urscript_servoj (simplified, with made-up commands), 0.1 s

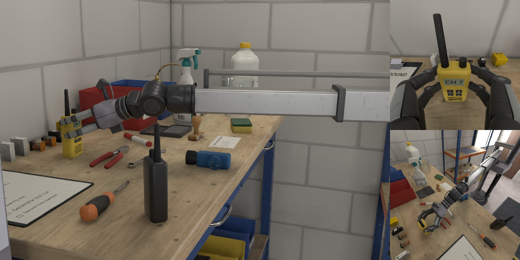R joints -14 278 318 -24 -23 116, 1325 273 985, 93 7 -35, 7 -100 0, 52, tips 19 -35 146, 18 33 146, -18 32 146, -18 -35 146. Torso joints 741. Camera 649 1218 1256, 32 -92 -24, -94 -33 1
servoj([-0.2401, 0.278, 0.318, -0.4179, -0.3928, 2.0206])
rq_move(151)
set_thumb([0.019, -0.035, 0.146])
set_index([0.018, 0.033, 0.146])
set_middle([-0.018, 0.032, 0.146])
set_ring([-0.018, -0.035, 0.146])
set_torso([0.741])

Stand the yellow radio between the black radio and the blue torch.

servoj([-0.2395, 0.275, 0.314, -0.4275, -0.3630, 2.0293])
rq_move(181)
set_thumb([0.019, -0.006, 0.136])
set_index([0.018, -0.008, 0.130])
set_middle([-0.018, -0.007, 0.130])
set_ring([-0.018, 0.007, 0.131])
